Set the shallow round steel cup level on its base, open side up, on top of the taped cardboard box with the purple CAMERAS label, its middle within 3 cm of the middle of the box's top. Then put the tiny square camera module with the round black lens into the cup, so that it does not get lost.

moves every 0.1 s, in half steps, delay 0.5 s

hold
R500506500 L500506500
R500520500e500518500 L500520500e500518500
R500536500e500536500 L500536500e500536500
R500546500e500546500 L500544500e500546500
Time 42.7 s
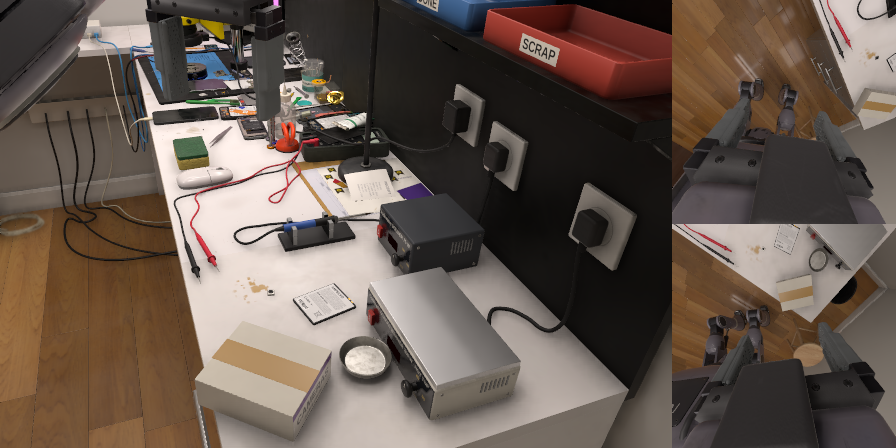C533 R472551380500600500591500458094e458514312 L395564427500600500591501459094e324521435

R500544500e500544500 L500544500e500544500
R500538500e498540500 L500538500e500540498
R500522500e498528502 L500524500e500528498
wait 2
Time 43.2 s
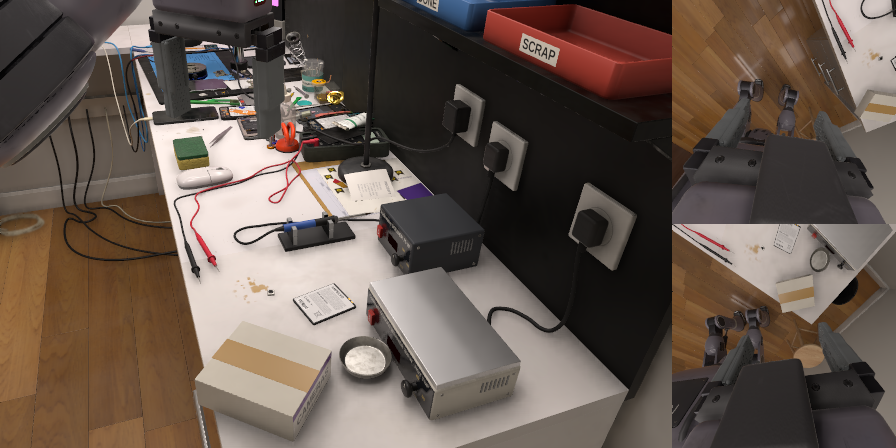C533 R472559380500600500591500458094e459521311 L395571427500600500591501459094e324527436

hold
hold
hold
R514518500500506500500
R532538501500516500500
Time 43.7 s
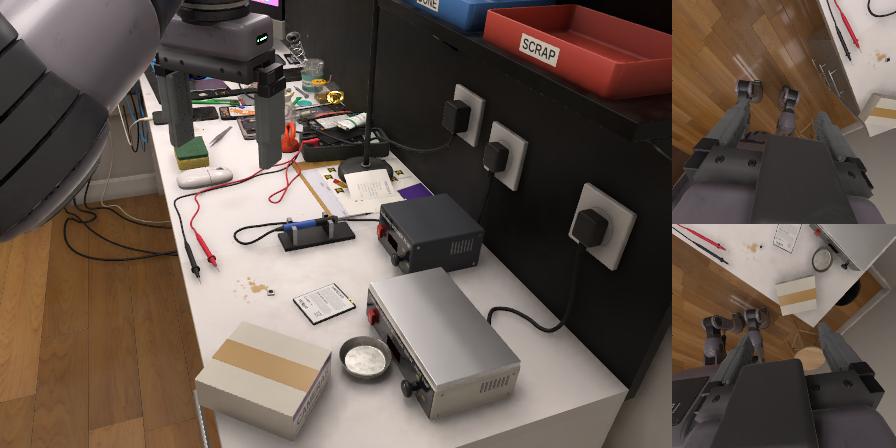C533 R472564380500600500591500458094e458527312 L395576427500600500591500459094e324533435

R552560503500524500500
R564572507500530500500
R570580507500534500500
R574584504500534500500
R572584505502534500500
R570584505502534500500
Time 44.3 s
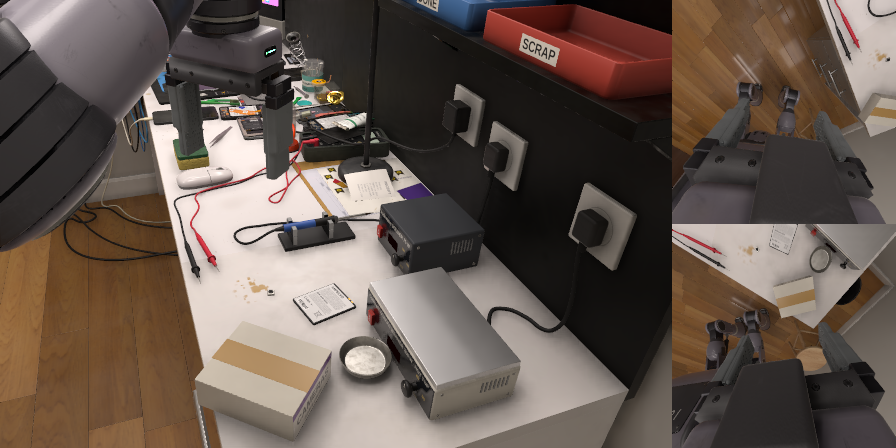C533 R477569381500600500587500451094e461530312 L395577427500600500591501459094e324533435

R568586505500534500500
R562590505500534500500
R554594507500534500500
R544592505500532498500
R530578503502526498500
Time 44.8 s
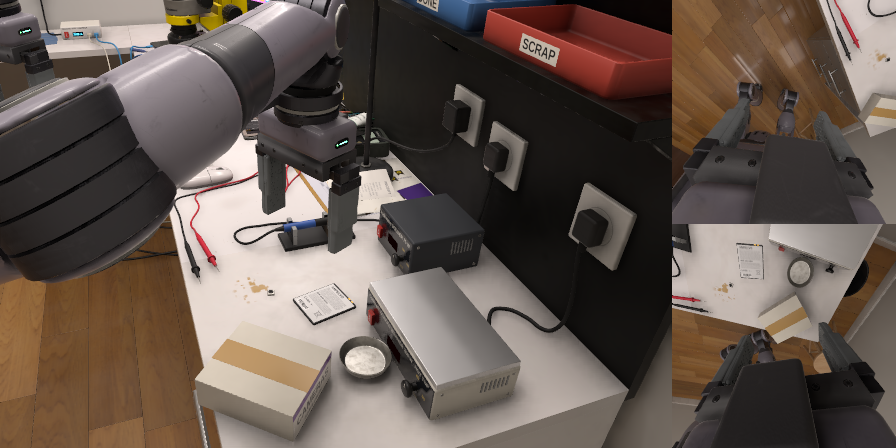C533 R496592382500600500568500426094e466537317 L395577427500600500591501459094e324533435

R514558504502520500500
R506536504502512500500
R502518502500506500500
R500506500
hold
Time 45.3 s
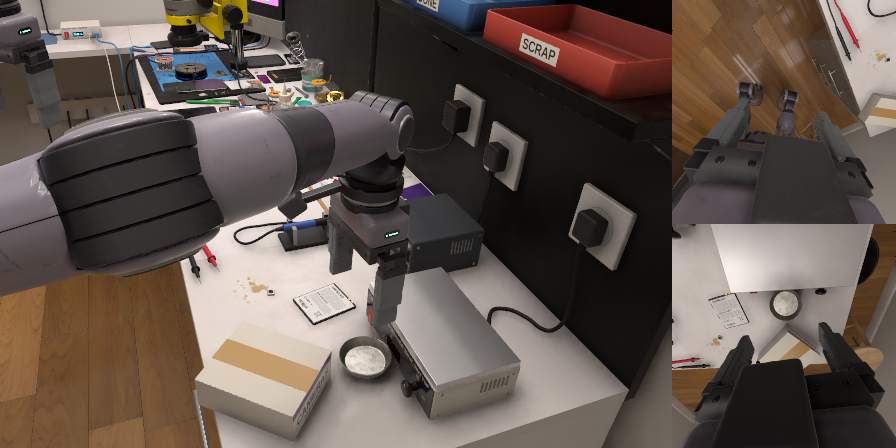C533 R510614382500600499544499410094e470543325 L395577427500600500591501459094e324533435

hold
R500514500
R500532498
R500550496
R500560498
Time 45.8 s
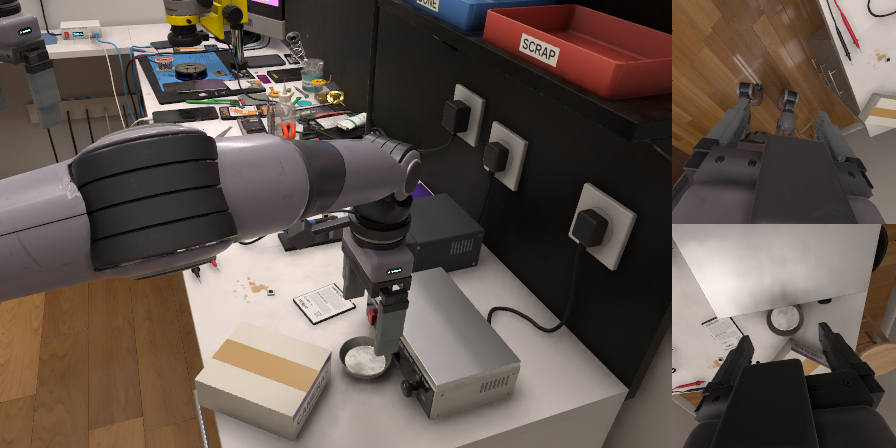C533 R512624382500600500535500406094e471546328 L395577427500600500591501459094e324533435

R500554500
R500542500
R500528500
R500522500
R500512500
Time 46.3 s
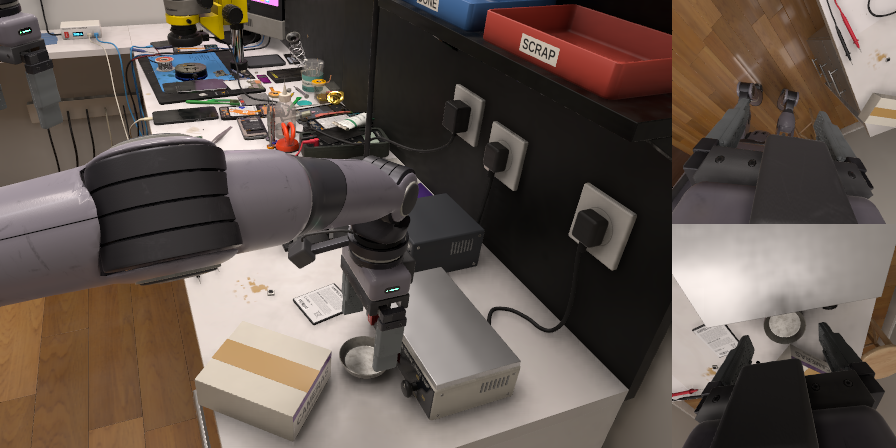C533 R512633382500600499535500406094e472549330 L395577427500600500591501459094e324533435

hold
hold
R500500500500500500468
hold
hold
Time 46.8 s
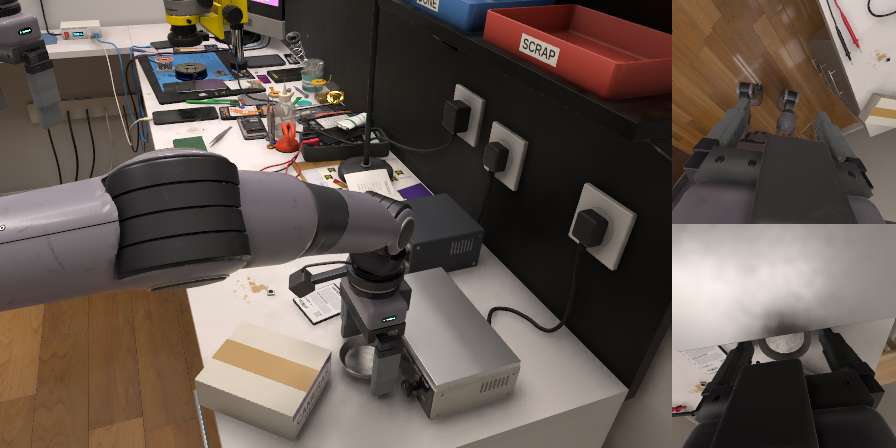C533 R512641382500600500535500406094e473552332 L395577427500600500591501459094e324533435

hold
hold
hold
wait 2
R500490500500500500490
R500472500
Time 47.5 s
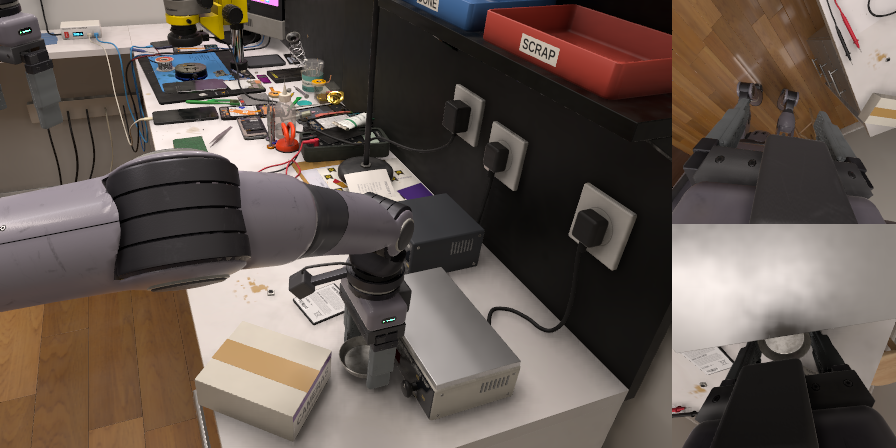C533 R512641382500600500535500406069e473552332 L395577427500600500591501459094e324533435

R496448498500502500500
R490426496500504500500
R476424492500504500500
R458440485500506500500
R437462475498506500500
R419482470498506500500
R411496468500508500500
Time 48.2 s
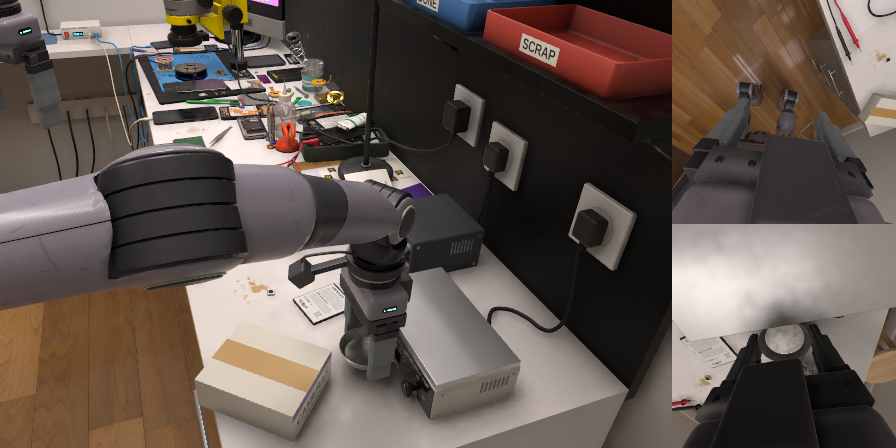C533 R512633382500600500534500406068e472548328 L395577427500600500591501459094e324533435

R409504468500508500500
R425508474
R448514481498504502500
R472514489
R488512496
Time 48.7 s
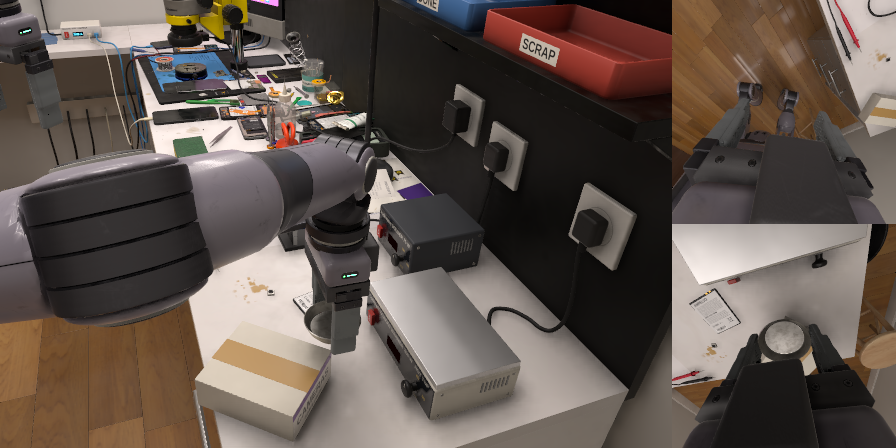C533 R496621376500600500529500404068e468546310 L395577427499600500591501459094e324533435

R496506500
hold
R500500500
hold
hold
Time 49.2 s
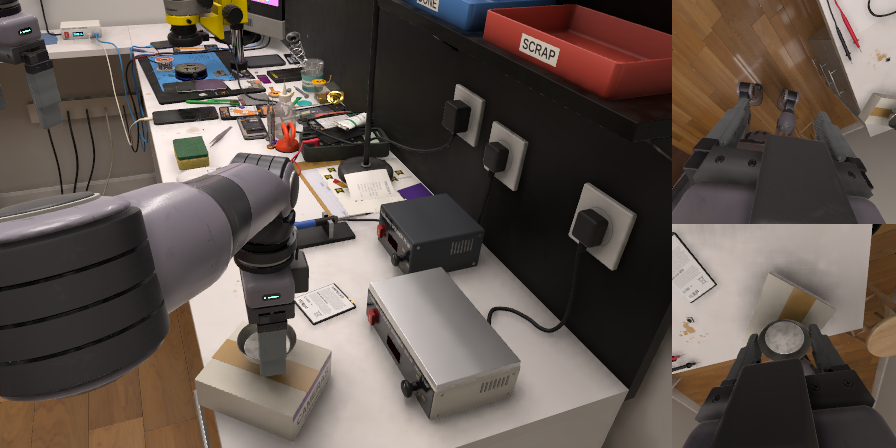C533 R481624371500600500525500403068e466545305 L395577427500600500591501459094e324533435

R500514500
R500526500
R500526500
R502518502
R500508500
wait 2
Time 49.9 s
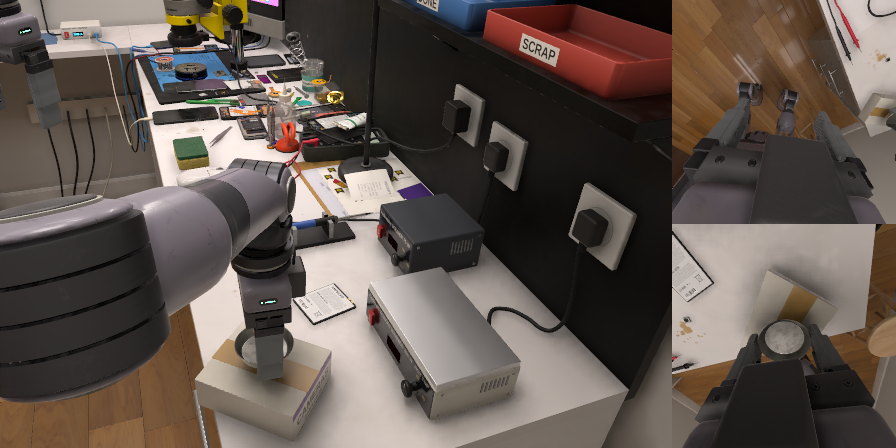C533 R481627371500600500525500403068e467547305 L395577427500600500591501459094e324533435

R500502500
hold
hold
R500502500500500500516
hold
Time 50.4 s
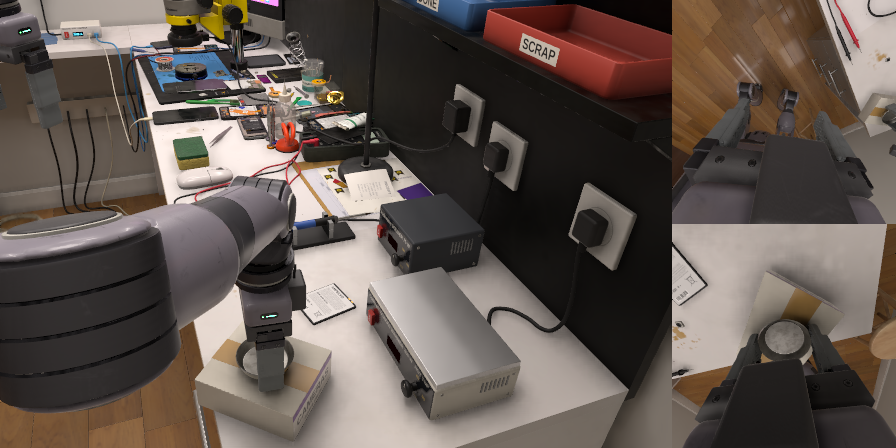C533 R481630371500600500525500403068e467548305 L395577427500600500591501459094e324533435

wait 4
R500496500
R500480500e494482500
R500462500
R498454508
R498458522500502500500
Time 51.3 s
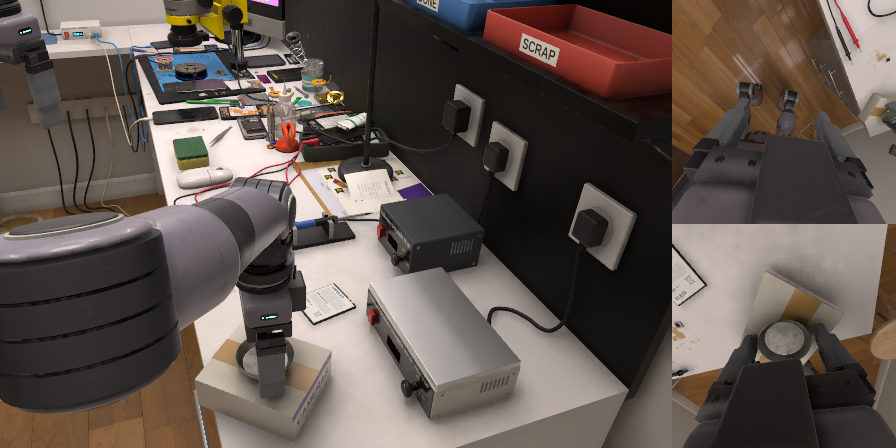C533 R481630371500600500525500403084e467548305 L395577427500600500591501459094e324533435

R499474546500504500500
R495490570500506500500e515488568
R494500588500506500500e508466596
R492500600500506500500
R492500604500506500500
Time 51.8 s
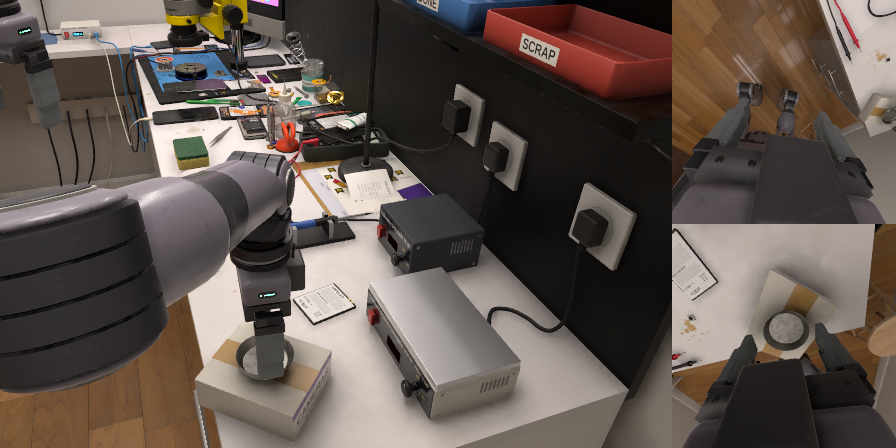C533 R481621373500600500524500403084e466544306 L395577427500600500591501459094e324533435

R492502604502506500500
R492512600502506500500
R492522590502506500500
R495532562502504500500
R501534534502502500500
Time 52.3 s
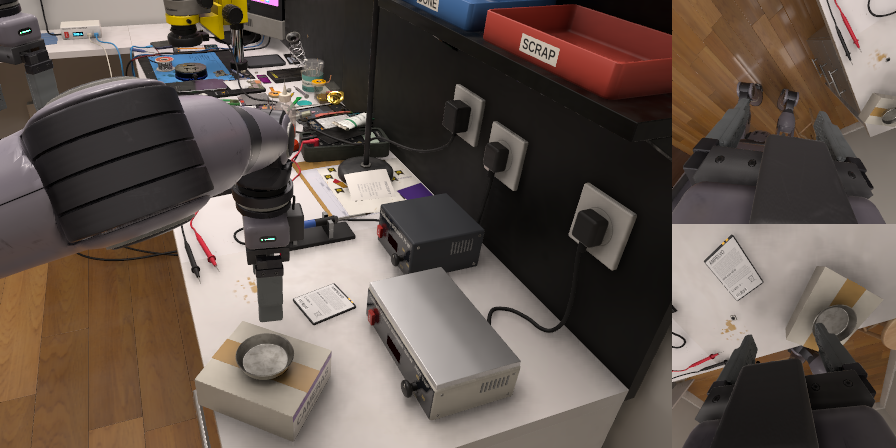C533 R479620397500600499519499402084e467537332 L395577427500600500591501459094e324533435

R502526514
R502514506
hold
hold
hold
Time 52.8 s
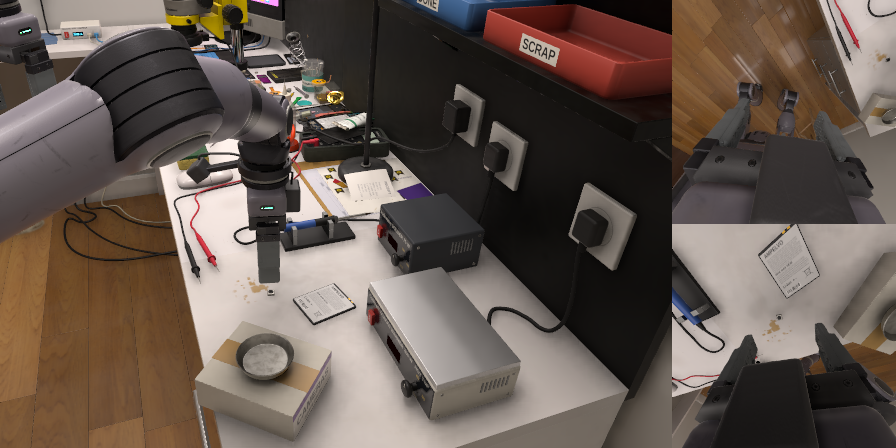C533 R477627416500600499515499401084e465540353 L395577427500600500591501459094e324533435

hold
R502522500500502500460
R502544502500502500460
R502554502500502500460
R500552502500500500460
R500540500500500500484
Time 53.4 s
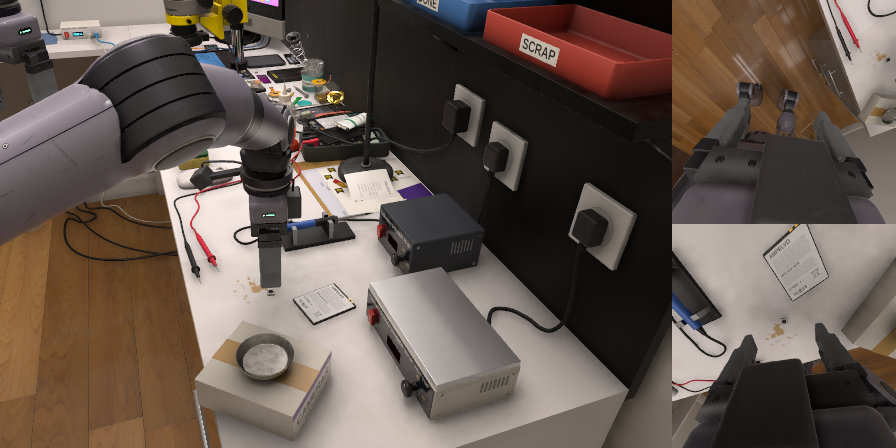C533 R478628417500600500515500401084e465541354 L395577427500600500591501459094e324533435

R500526500
hold
R500502500
hold
hold
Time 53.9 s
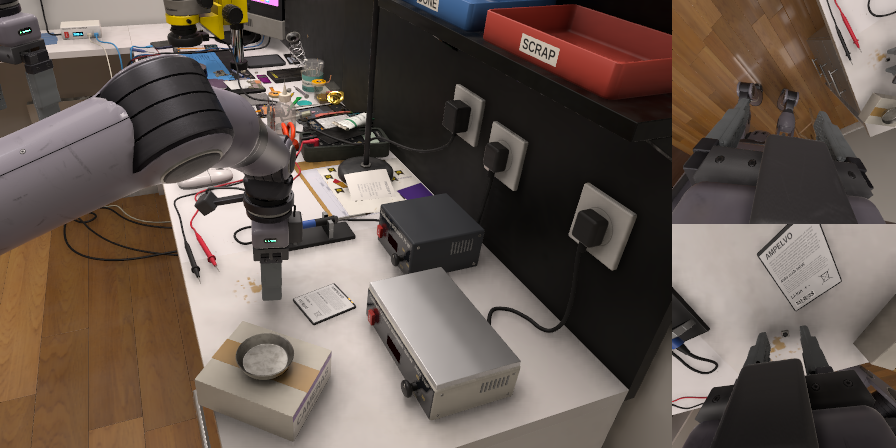C533 R478641417500600499514499401033e465546358 L395577427500600500591501459094e324533435

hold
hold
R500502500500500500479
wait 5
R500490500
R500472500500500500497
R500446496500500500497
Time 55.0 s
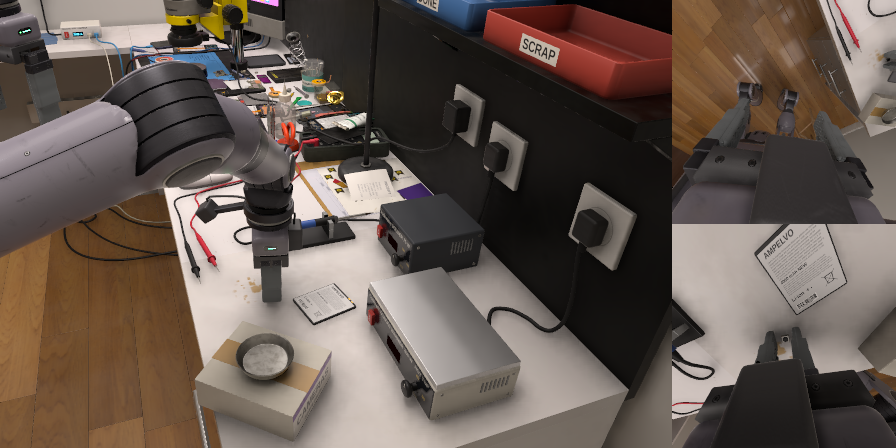C533 R478642417500600500514500401010e465547359 L395577427500600500591501459094e324533435

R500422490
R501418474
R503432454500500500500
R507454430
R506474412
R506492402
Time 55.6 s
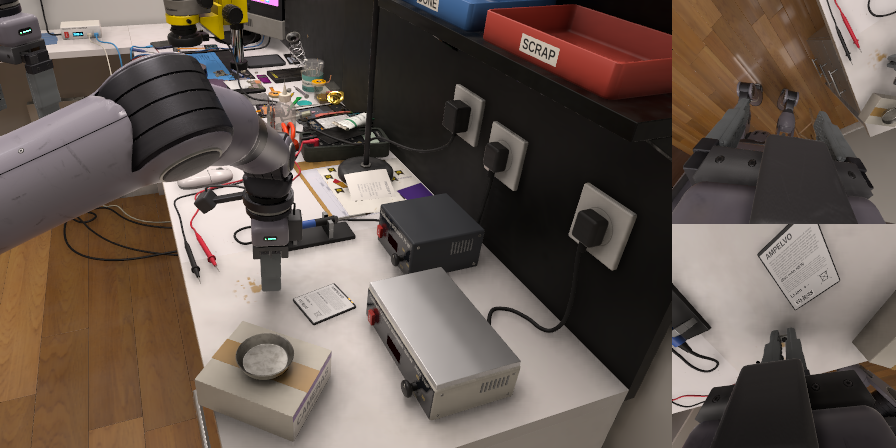C533 R478634417500600500514500401011e465541354 L395577427500600500591501459094e324533435

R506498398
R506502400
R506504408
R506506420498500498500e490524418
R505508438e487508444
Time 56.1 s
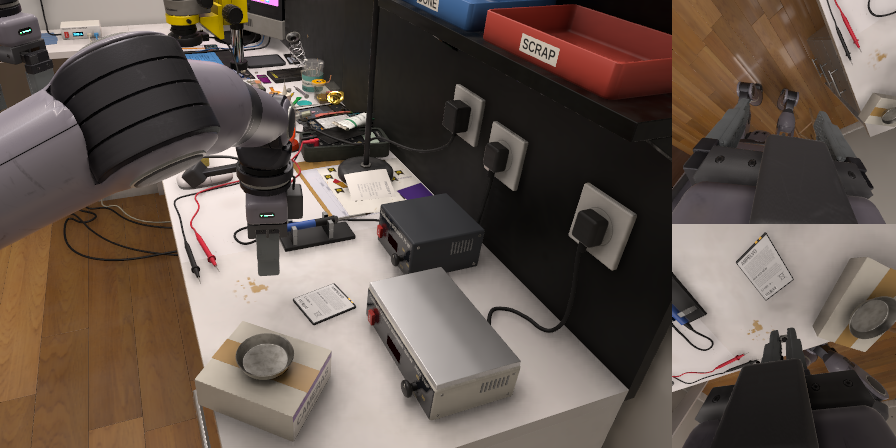C533 R479620400500600501514501401011e467537331 L395577427500600500591501459094e324533435

R503508458498500500497
R502510476498500500497
R502508488498500500497
R502504496498500500497
R502500498500500500497
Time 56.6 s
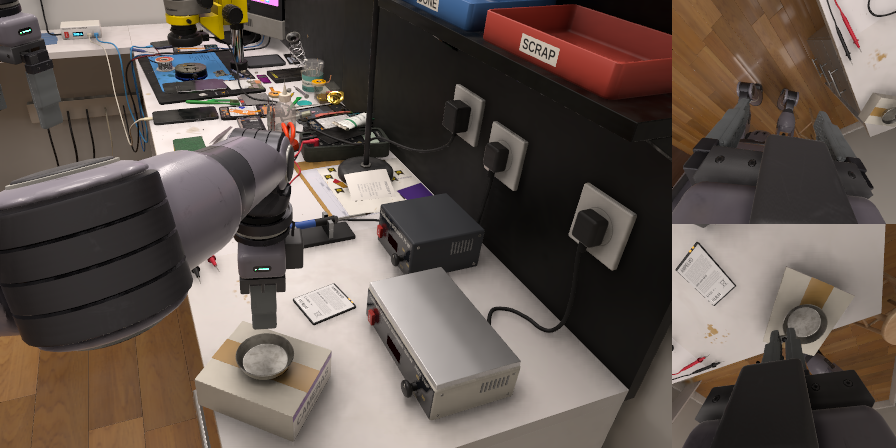C533 R480621376500600501514501401010e466544307 L395577427500600500591501459094e324533435

R500500500500500500497
R500500500500500500497
R500500500500500500497
R500500500500500500497
R500500500500500500497
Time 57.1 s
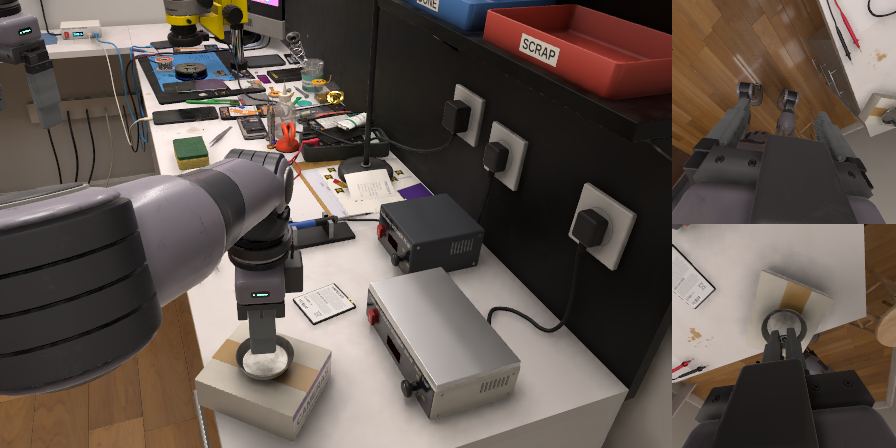C533 R480622371500600500514500401010e465544304 L395577427500600500591501459094e324533435

R500500500500500500497
R500500500500500500497
R500504500500500500497
R502520502500500500497
R504534504500502500497
R502530504500500500497
R500520502500500500500
R500510500
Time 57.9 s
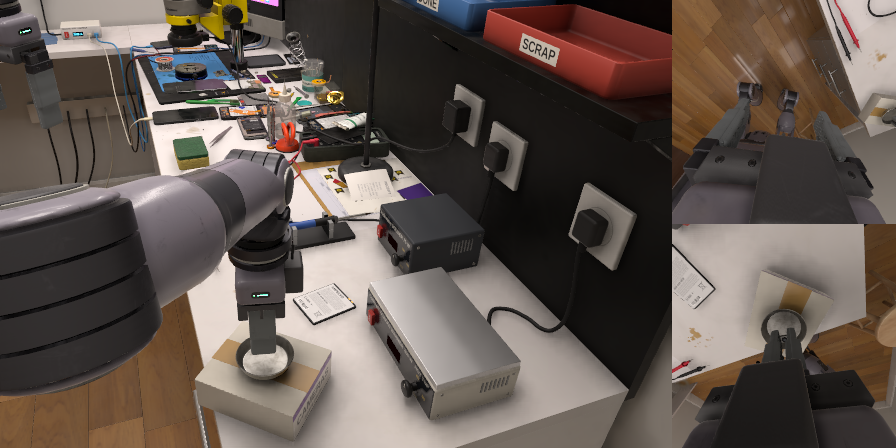C533 R480622371500600500514500401010e465544304 L395577427500600500591501459094e324533435

hold
hold
R500500500500500500510
hold
hold
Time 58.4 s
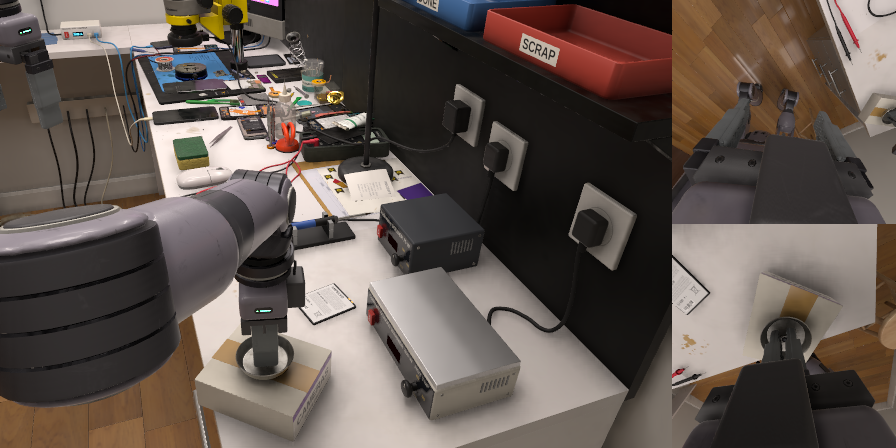C533 R481629371500600500514500401010e467547306 L395577427500600500591501459094e324533435

hold
R500496500
R500478500
R498456498
R496434496
R490420494
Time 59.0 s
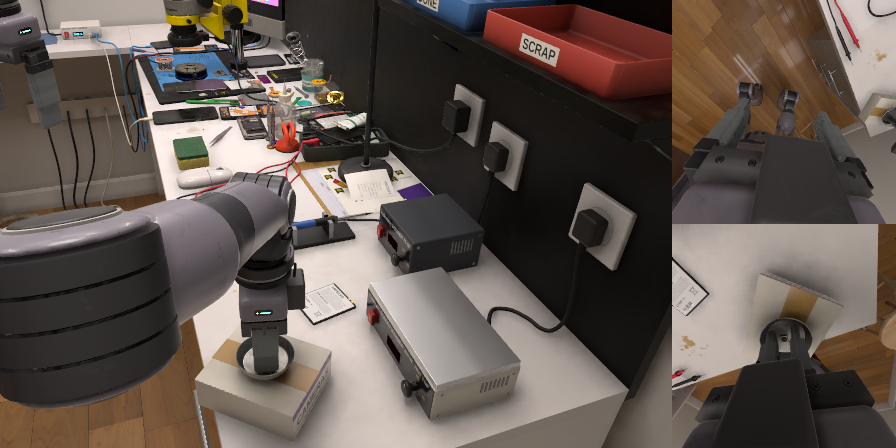C533 R481629371500600500514500401020e467547306 L395577427500600500591501459094e324533435

R478418488
R472428485
R474446485
R482468488
R490486494
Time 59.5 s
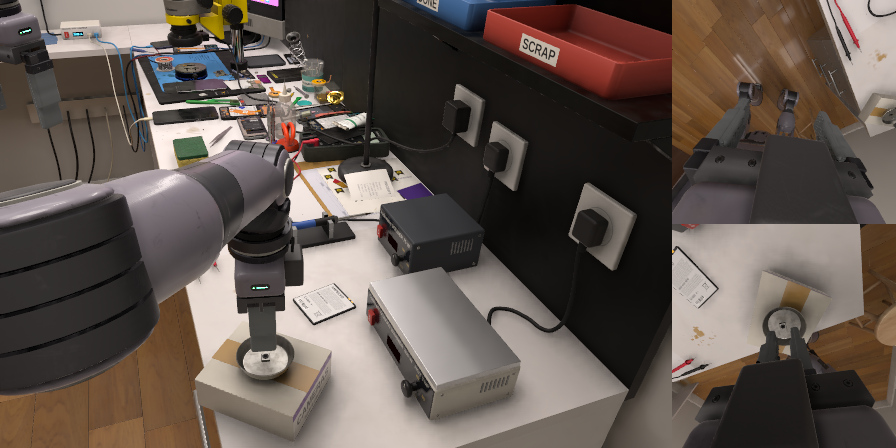C533 R480615371500600500513500401020e464541303 L395577427500600500591501459094e324533435

hold
hold
hold
hold
hold
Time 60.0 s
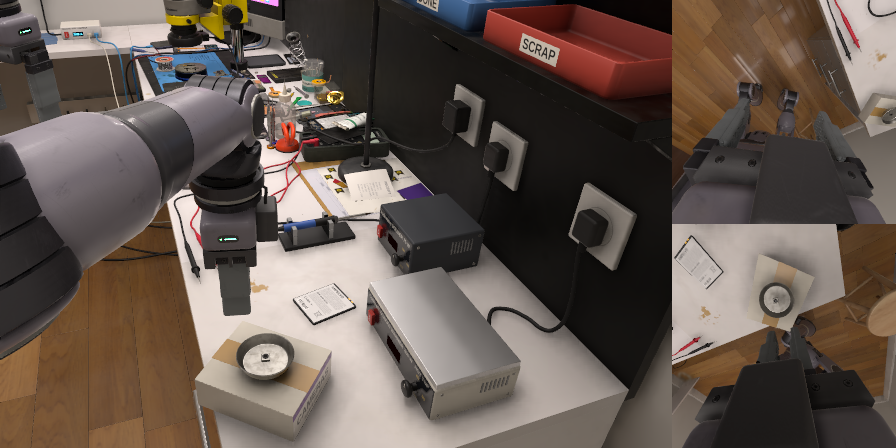C533 R474603368500600500513500401020e458535298 L395577427500600500591501459094e324533435

hold
hold
hold
hold
hold
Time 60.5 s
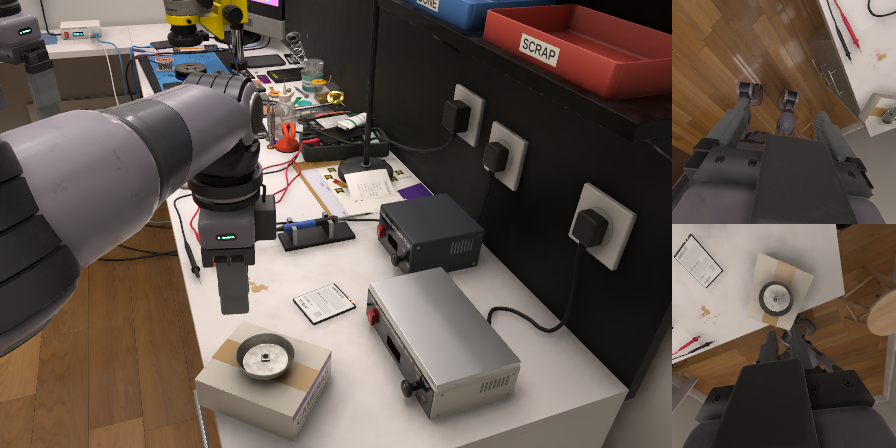C533 R474603368500600500513500401020e458535298 L395577427500600500591501459094e324533435

hold
hold
hold
hold
hold
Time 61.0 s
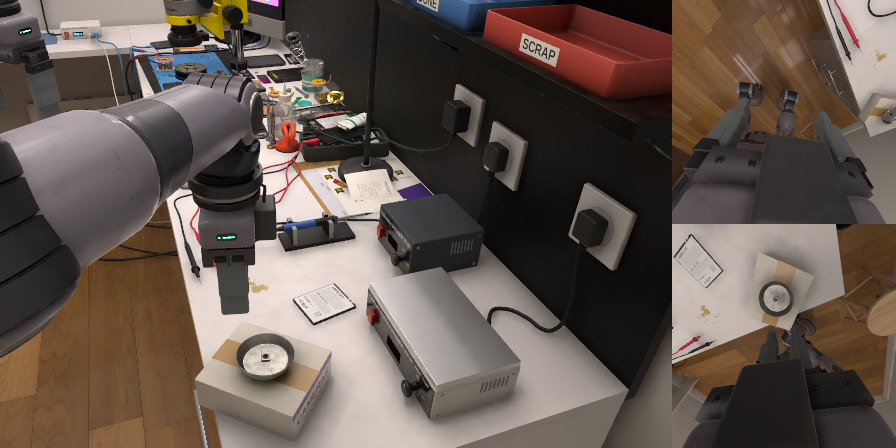C533 R474603368500600500513500401020e458535298 L395577427500600500591501459094e324533435

done
